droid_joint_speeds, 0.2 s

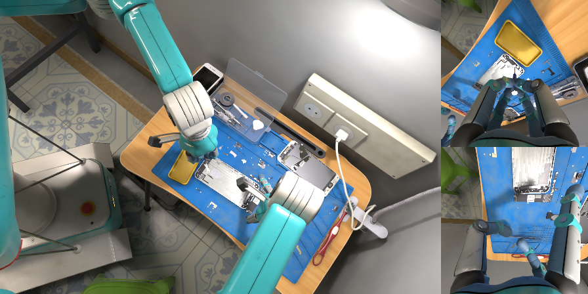R joints 104 59 -77 76 94 -85 48, 640 -271 80, 0 0 -100, 99 -14 0, 16, tips 0 -15 111, 93 0 111, 0 14 111, -95 0 110. L joints 120 18 -82 72 -88 80 -151, 542 -85 96, 10 -6 -99, -63 77 -11, 4, tips 0 8 123, 9 0 123, 0 -9 123, -10 0 124. Torso joints 43. Base. Camera 474 -329 785, 15 33 -93, 95 -30 5

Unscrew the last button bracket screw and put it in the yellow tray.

[0.00, 0.00, 0.00, 0.00, 0.00, 0.00, 0.00, 0.87, 0.000, 0.000, 0.000, 0.000, 0.000, 0.000, 0.000, 0.000, 0.000, 0.000, 0.000, 0.000, -0.02, -0.01, -0.01, -0.01, -0.01, -0.02, -0.01, 1.00, 0.000, 0.000, 0.000, 0.000, 0.000, 0.000, 0.000, 0.000, 0.000, 0.000, 0.000, 0.000, 0.000, 0.000, 0.000, 0.00]
